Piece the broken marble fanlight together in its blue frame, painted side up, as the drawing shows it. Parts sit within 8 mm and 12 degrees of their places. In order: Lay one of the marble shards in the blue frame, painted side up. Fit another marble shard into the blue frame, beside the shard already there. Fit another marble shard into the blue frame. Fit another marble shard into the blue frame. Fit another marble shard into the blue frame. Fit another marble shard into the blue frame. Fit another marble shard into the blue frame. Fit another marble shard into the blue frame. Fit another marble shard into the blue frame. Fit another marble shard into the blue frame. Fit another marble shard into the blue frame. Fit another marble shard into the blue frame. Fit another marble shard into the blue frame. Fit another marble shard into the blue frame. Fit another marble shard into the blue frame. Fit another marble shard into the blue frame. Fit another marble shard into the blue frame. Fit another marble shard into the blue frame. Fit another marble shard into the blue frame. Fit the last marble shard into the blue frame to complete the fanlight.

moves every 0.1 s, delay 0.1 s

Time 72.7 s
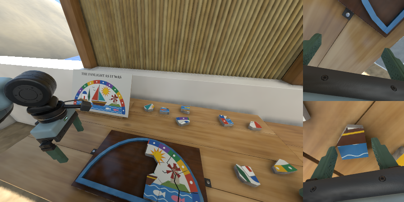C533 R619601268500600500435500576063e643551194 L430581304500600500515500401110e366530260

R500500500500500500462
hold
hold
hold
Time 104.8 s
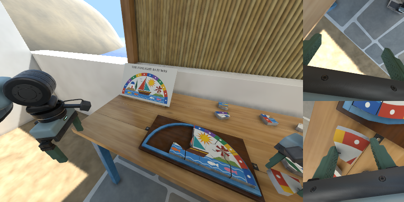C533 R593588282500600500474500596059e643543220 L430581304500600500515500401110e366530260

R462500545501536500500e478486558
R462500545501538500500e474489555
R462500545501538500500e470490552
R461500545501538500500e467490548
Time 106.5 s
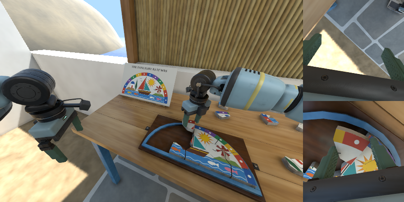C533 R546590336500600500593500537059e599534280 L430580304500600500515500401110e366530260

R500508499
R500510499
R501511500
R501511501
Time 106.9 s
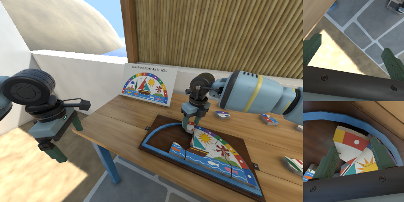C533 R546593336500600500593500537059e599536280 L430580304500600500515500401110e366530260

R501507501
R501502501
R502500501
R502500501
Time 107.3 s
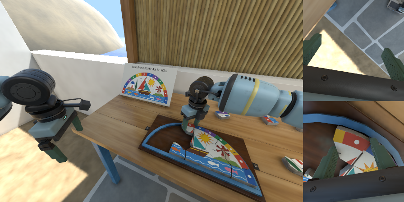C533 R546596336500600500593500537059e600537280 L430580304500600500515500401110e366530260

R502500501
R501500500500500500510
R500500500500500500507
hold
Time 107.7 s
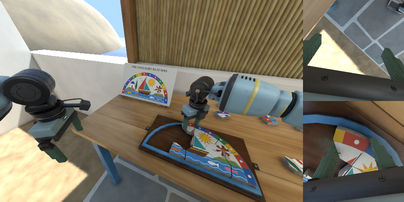C533 R547596337500600500593500537061e600537280 L430580304500600500515500401110e366530260

hold
hold
hold
R500492500
R498485497500499500500
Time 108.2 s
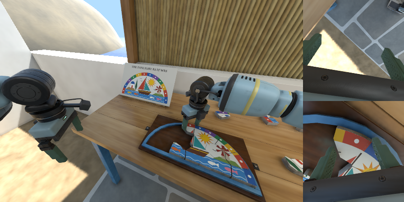C533 R547596337500600500593500537066e600537280 L430580304500600500515500401110e366530260

R488485484500494500500e502489498
R476491468500489500500e503488496
R469495459500483500500
R467499455500479500500
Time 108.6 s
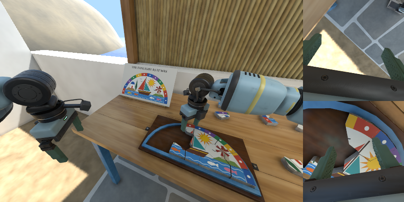C533 R541592330500600500589499545066e600534279 L430581304500600501515500401110e366530260

R469501457499479501500
R472504462499482501500
R480509473499487500500
R487511483500492500500
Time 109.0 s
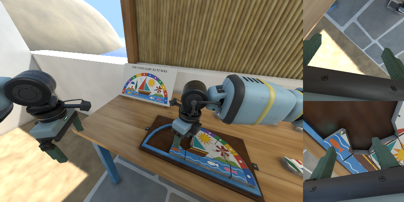C533 R528592311500600500572500569066e599533280 L430581304500600500515500401110e366530260

R494507492
hold
R500500500
hold
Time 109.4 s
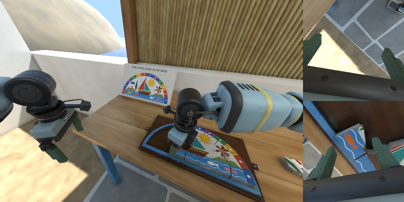C533 R525595307500600501567500574066e598535281 L430581304500600500515500401110e366530260

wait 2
R501503500
R501506501500500500460
R500505501500500500460
R500502500500500500460
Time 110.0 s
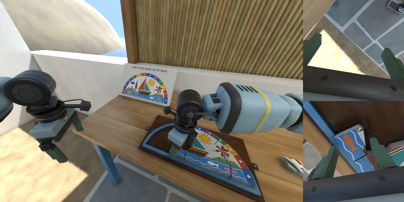C533 R525596307500600500567500574052e598535281 L430581304500600500515500401110e366530260

R500500500500500500471
hold
R500500500
hold
R500502500
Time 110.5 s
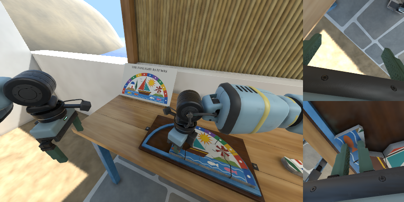C533 R525597307500600500567500574016e598536281 L430581304500600500515500401110e366530260

R500504500
R501503499
R502503498
R503503498
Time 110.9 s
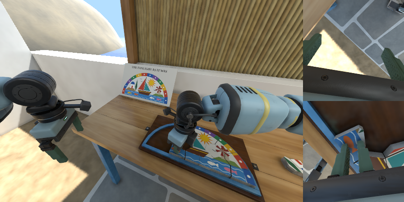C533 R525597307500600501567500574016e598536281 L430581304500600500515500401110e366530260

R503503498
hold
R502503498499499499500
hold
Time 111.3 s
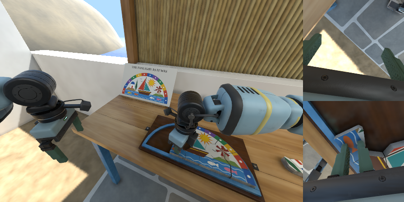C533 R526597307499600501567500574016e599536281 L430581304500600500515500401110e366530260

hold
R501495499500500500500
R504488499500501500500
R522485498500507500500
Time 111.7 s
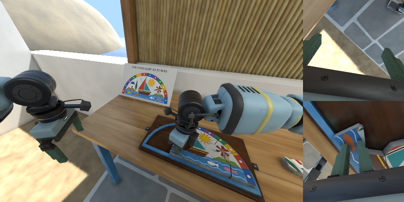C533 R526596306500600500567500574016e599536280 L430581304500600500515500401110e366530260

R542489496500513500540e535491477
R556494496500519500500
R561498495500523500500
R562500494500526500500
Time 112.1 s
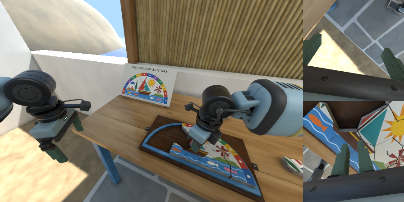C533 R542592305500600500579500561016e612533272 L430581304500600500515500401110e366530260

R561500494500528500500
R561500494499530499500e533504459
R562500495499532499500e529503458
R561500495500533500500
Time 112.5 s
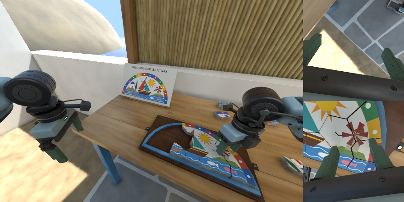C533 R572592302500600500598500517056e629536254 L430581304500600500515500401110e366530260

R562500494500534500500
R561500495500534499500
R561500495499534499500
R562500495500534499500
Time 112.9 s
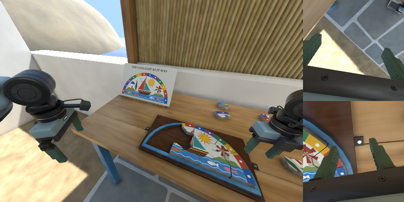C533 R599591300500600500594500466056e639539236 L430580304500600500515500401110e366530260

R562500494500535499500
R561500494500534499500
R561500494500533499500e503502481
R561501495500532500500e502501486
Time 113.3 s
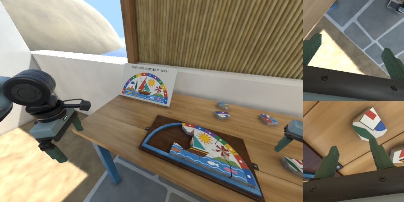C533 R623591298500600500569500428056e643543223 L430580304500600500515500401110e366530260

R562500495500530500500e500502491
R562500495500529499500e501502496
R561500495500527499500e499500501
R557504495500523499500e499499506
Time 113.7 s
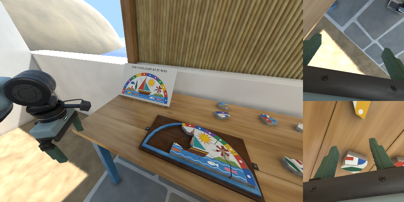C533 R650591296499600500529500404056e643543219 L430581304500600500515500401110e366530260

R551507496500519499500e498498510
R536512497500514499500
R520515499500509499500
R509510501500504499500
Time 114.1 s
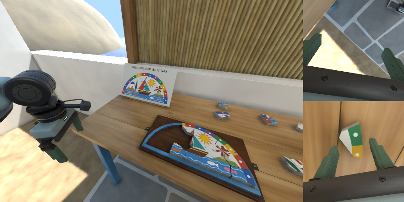C533 R672596294499600500497500400056e643543222 L430581304500600500515500401110e366530260

hold
hold
hold
hold
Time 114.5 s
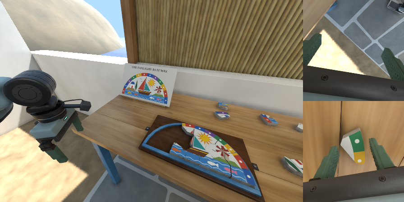C533 R674597294500600500495500400056e643544223 L430581304500600500515500401110e366530260

hold
R500501501
hold
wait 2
R498506501
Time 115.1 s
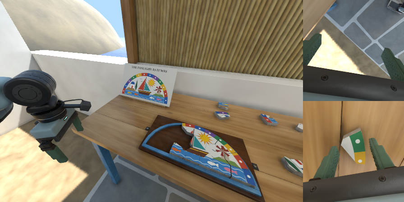C533 R674597294500600500495500400056e643544223 L430581304500600500515500401110e366530260

R497512502500499500500
R498512501
R500509501
hold
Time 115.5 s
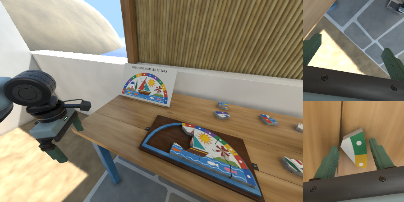C533 R673602295500600500496500400056e643544223 L430581304500600500515500401110e366530260

hold
hold
R500500500500500500462
hold
hold
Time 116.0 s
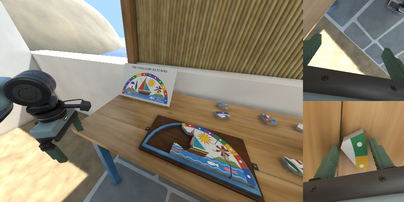C533 R673602295500600500496500400055e643545224 L430581304500600500515500401110e366530260

hold
hold
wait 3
R500487500
R497474500500499500500
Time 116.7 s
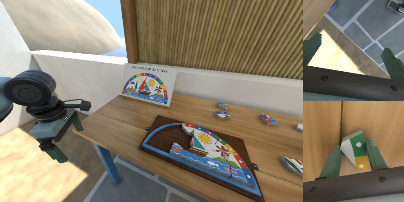C533 R673602295500600500496500400043e643545224 L430581304500600500515500401110e366530260

R483469505500491500500
R467473510500483500500
R454483514500476500500
R447493515500471501500
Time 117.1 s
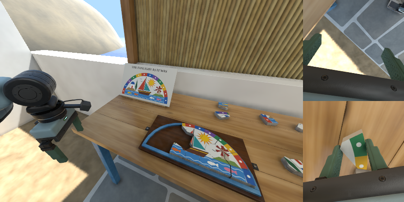C533 R663590298501600500513500401043e643543223 L430581304500600500515500401110e366530260

R444498516500467501500
R443500517500465501500e497494513 Le500501500
R442500517500463501500e495491517
R443499516500461500500e494493521
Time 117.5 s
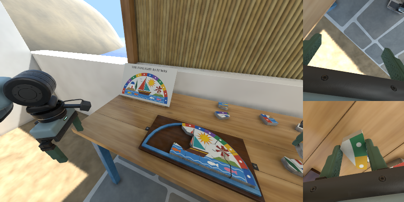C533 R639589305500600500560500420043e642541226 L430581304500600500515500401110e366530260

R443500516500459500500
R444500516500458501500
R444499516500458501500
R443499517500457501500
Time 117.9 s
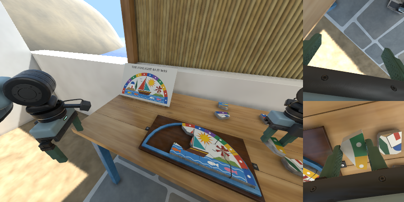C533 R614589311500600500596500471043e639539236 L430580304500600500515500401110e366531260

R443500517500457500500e482492534
R443500517500457500500
R444499516500457500500
R444500516500457501500
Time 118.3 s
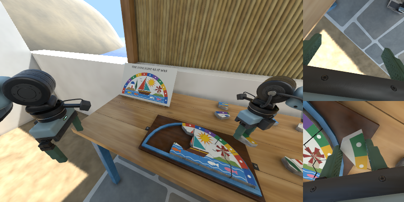C533 R589589318501600500593499535043e631536251 L430580304500600500515500401110e366530260

R444500517500458501500
R444499517500459500500e467496535
R443499516500461500500e463494534
R444500516500462500500
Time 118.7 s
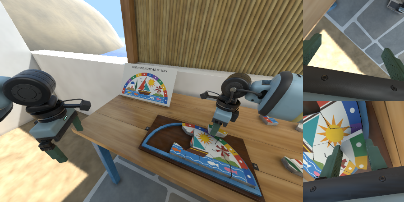C533 R564589326500600500554500584043e618535266 L430580304500600500515500401110e366531260

R444500517500464500500
R444500517500467500500
R447501515500472501500
R453503513501476501500
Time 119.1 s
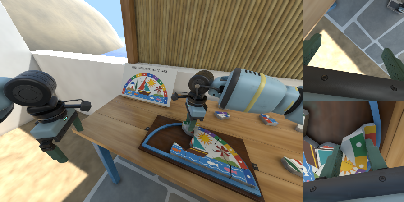C533 R539590333501600499505501600043e600535280 L430581304500600500515500401110e366531260

R466506510501482500500
R478507507501489500500
R490505504500495500500
R497502501
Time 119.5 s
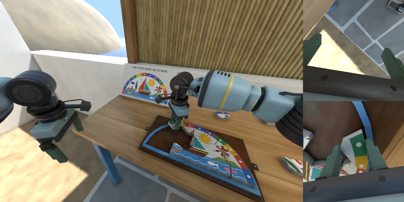C533 R526592336500600500481500598043e586537286 L430581304500600500515500401110e366531260

hold
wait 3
R501501500500499500500
R501502501
R500505501
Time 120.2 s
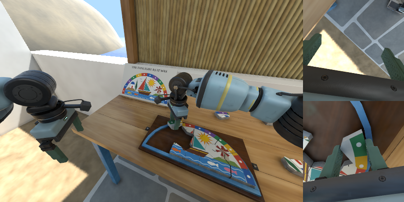C533 R526593337500600500480500598043e585538287 L430581304500600500515500401110e366531260

R500508500
R500509500
R500509500
R500509500
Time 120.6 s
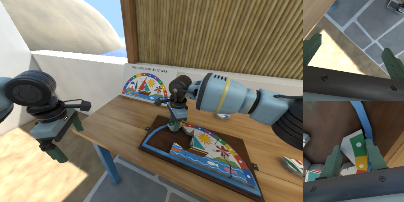C533 R526596337500600500480500598043e585540287 L430581304500600500515500401110e366531260

R500508500
R501505501
hold
R501499501
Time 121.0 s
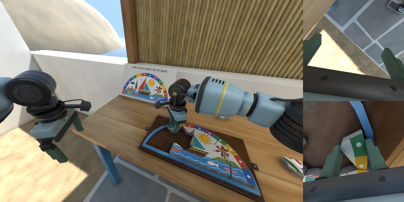C533 R526599337500600500480500598043e585541287 L430581304500600500515500401110e366531260

R502499501
R502499502
hold
hold
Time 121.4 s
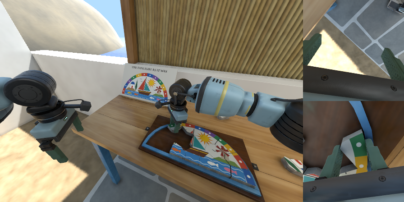C533 R527599338500600500480500598043e585541287 L430581304500600500515500401110e366531260

R500500500500500500510
R500500500500500500507
hold
hold
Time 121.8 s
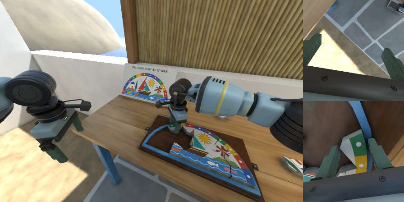C533 R527599338500600500480500598053e585541287 L430581304500600500515500401110e366531260

hold
hold
hold
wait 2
R500489500
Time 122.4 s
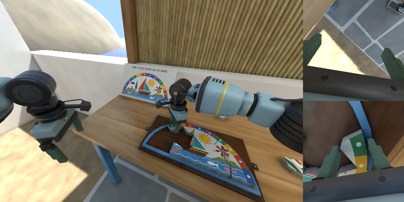C533 R527599338500600500480500598050e585541287 L430581304500600500515500401110e366531260

R503479498500501500500e504485497
R517479488500506500500
R532487477500513500515
R542494470500519500500
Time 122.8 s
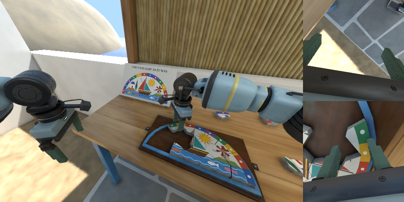C533 R532592334500600500486500599051e589537285 L430581304500600500515500401110e367531260

R546498466500523500500
R548500465500526500500
R548500465499529500500
R547500465499531500500
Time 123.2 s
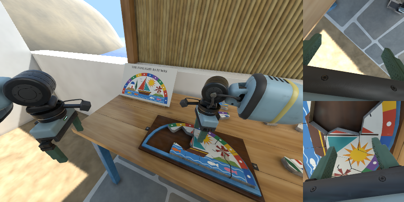C533 R549591322500600501517499599065e610535273 L430581304500600500515500401110e366531260

R547500465499532500500e541501458
R548501465500533500500e538501454
R548501466500534500500e535503451
R547500466499535500500
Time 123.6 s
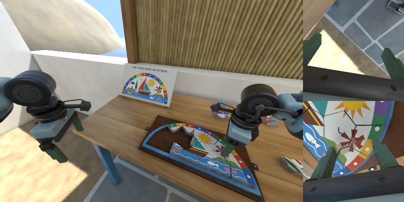C533 R572591305500600501565499576065e628536255 L430581304500600500515500401110e366530260

R547499466499536500500
R548501465499537500500
R548501465499537500500
R547500465499536500500
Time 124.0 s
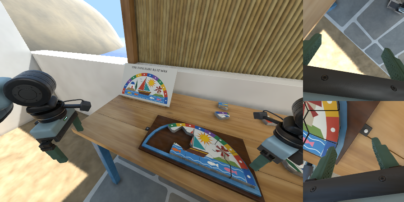C533 R593591290500600500595500530065e640540232 L430581304500600500515500401110e366531260

R547500466500536499500
R547500466500536499500
R547500466499535500500
R547500466499534500500e496516451
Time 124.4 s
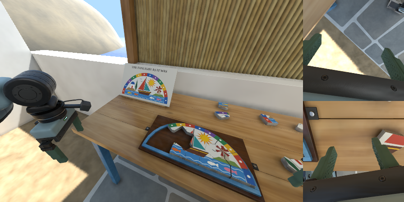C533 R614591275500600501597501475065e644546207 L430581304500600500515500401110e366531260

R547501466499533499500e493518455
R547500466500532499500e491515458
R547500466500531500500e489512463
R547501465499529500500e490500466
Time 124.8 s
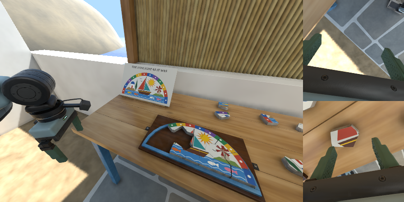C533 R632591262500600501577501436065e642553186 L430580304500600501515501401110e366530260

R547501466499526499500e490489468
R544503468499523499500e489486474
R539505473500520499500
R527513481500514499500
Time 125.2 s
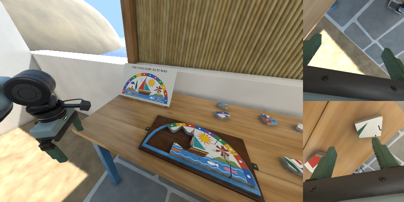C533 R654593246499600500542500409065e637551173 L430581304500600501515501401110e366531260

R515515490500509499500
R506510496
R501503499500501500500
hold
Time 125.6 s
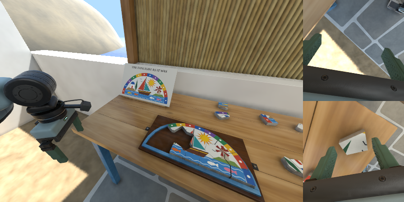C533 R660597242500600500531500405065e635550169 L430581304500600500515500401110e366531260

hold
R499506501
R499511501500499500500
R499510500
R500506500
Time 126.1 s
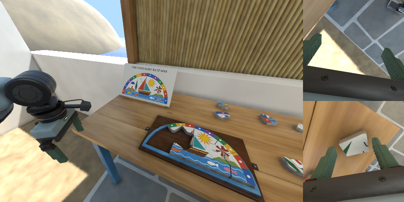C533 R660600242500600500531500405065e635550169 L430581304500600500515500401110e366531260

R500503500
hold
hold
R500500500500500500462
hold
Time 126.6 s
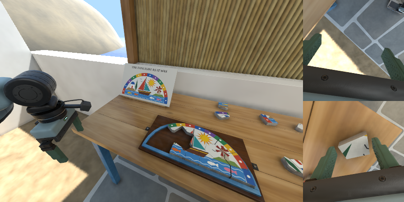C533 R660601242500600500532500405065e635550169 L430581304500600500515500401110e366531260

hold
hold
hold
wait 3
R500487500
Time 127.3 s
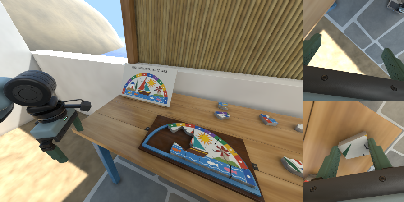C533 R660601242500600500532500405051e635550169 L430581304500600500515500401110e366531260

R497473502500499500500e501500502
R485469511500495500500e504500508
R472473521500492500500e507492515
R461484528500489500500e509490520
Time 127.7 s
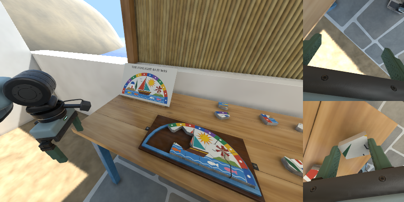C533 R657592244500600501535501406051e636550170 L430580304500600500515500401110e366531260

R454494533500486500500
R451499535500484500500
R451500535500483501500
R451500535500483501500
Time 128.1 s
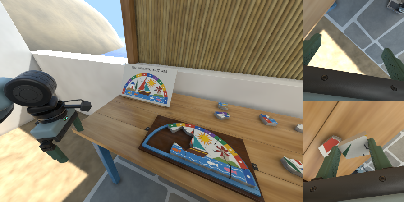C533 R641588255501600500550500413051e640547181 L430581304500600500515500401110e366531260

R451500535500482501500
R451500534500481500500
R451500534500480500500
R451500535500480501500
